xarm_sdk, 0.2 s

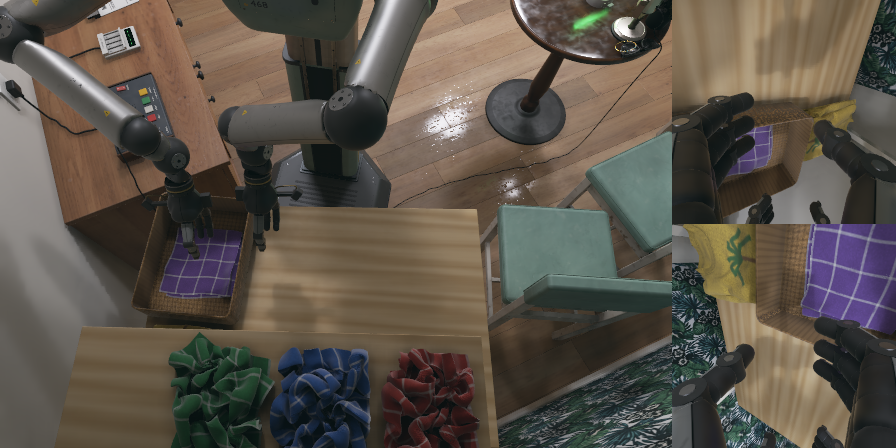R 544 -163 977, 49 14 -86, -82 -26 -51, 56, tips 0 -37 145, 23 36 146, 0 36 146, -23 36 146. L 494 -13 973, 50 7 -86, 85 15 50, 55, tips 0 38 145, 23 -36 146, 0 -36 147, -23 -36 147. Base. Camera 842 261 2008, -36 -10 -93, -20 98 -3
right.set_servo_cartesian([544.5, -162.6, 976.8, -149.3, -0.7, -72.7])
right.set_gripper_position(375)
right.move_thumb(0.0, -37.5, 144.9)
right.move_index(23.0, 35.7, 146.5)
right.move_middle(0.0, 35.9, 146.4)
right.move_ring(-23.0, 35.8, 146.4)
left.set_servo_cartesian([493.7, -12.8, 972.8, 149.8, 0.8, 99.4])
left.set_gripper_position(374)
left.move_thumb(0.0, 37.6, 145.2)
left.move_index(23.0, -35.6, 146.4)
left.move_middle(0.0, -35.6, 146.6)
left.move_ring(-23.0, -35.7, 146.5)
base.move(0.0, 0.0, 0.0)

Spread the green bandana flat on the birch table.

right.set_servo_cartesian([571.7, -149.3, 1003.9, -143.5, -0.3, -74.6])
right.set_gripper_position(379)
right.move_thumb(0.0, -37.3, 145.0)
right.move_index(23.0, 35.3, 146.5)
right.move_middle(0.0, 35.5, 146.4)
right.move_ring(-23.0, 35.6, 146.4)
left.set_servo_cartesian([525.0, 3.6, 998.8, 144.3, 0.3, 94.3])
left.set_gripper_position(379)
left.move_thumb(0.0, 38.1, 145.3)
left.move_index(23.0, -35.3, 146.5)
left.move_ring(-23.0, -35.3, 146.6)
base.move(0.1, 0.0, 0.0)
